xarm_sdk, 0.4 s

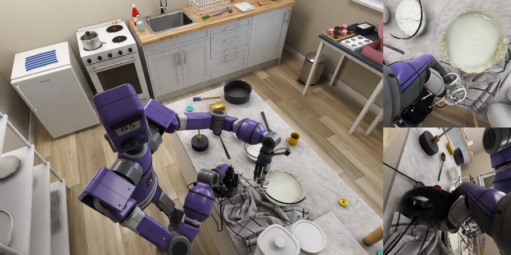R 370 173 144, 49 9 -87, -20 98 -1, 76, tips 22 1 125, 23 94 128, 4 91 125, -13 92 122. L 527 216 149, 1 -82 -58, 16 -57 81, 11, tips 16 -30 123, 22 -53 125, 5 -58 122, -12 -57 121. Base. Camera 494 -435 1209, -29 61 -73, 93 36 -7
right.set_servo_cartesian([370.4, 173.1, 143.9, -179.4, 29.6, -168.2])
right.set_gripper_position(677)
right.move_thumb(22.3, 1.2, 124.5)
right.move_index(23.1, 93.9, 127.6)
right.move_middle(4.2, 91.5, 125.4)
right.move_ring(-12.6, 92.2, 121.9)
left.set_servo_cartesian([527.4, 216.4, 148.9, 125.5, 7.2, 6.0])
left.set_gripper_position(94)
left.move_thumb(16.0, -30.2, 123.5)
left.move_index(21.5, -53.4, 124.9)
left.move_middle(4.8, -58.2, 121.6)
left.move_ring(-11.9, -56.5, 120.6)
base.move(0.0, 0.0, 0.0)

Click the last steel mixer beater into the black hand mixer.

right.set_servo_cartesian([382.9, 172.4, 140.9, -179.9, 29.9, -169.1])
right.set_gripper_position(545)
right.move_thumb(20.1, 57.3, 111.5)
right.move_index(20.7, 69.9, 128.6)
right.move_middle(3.8, 78.2, 124.3)
right.move_ring(-12.6, 94.1, 121.9)
left.set_servo_cartesian([520.3, 214.5, 145.9, 125.5, 7.9, 6.3])
left.set_gripper_position(0)
left.move_thumb(17.0, -48.2, 117.4)
left.move_index(20.2, -42.4, 120.7)
left.move_middle(4.3, -59.5, 122.8)
left.move_ring(-11.9, -55.9, 120.6)
base.move(-0.1, 0.1, 0.0)
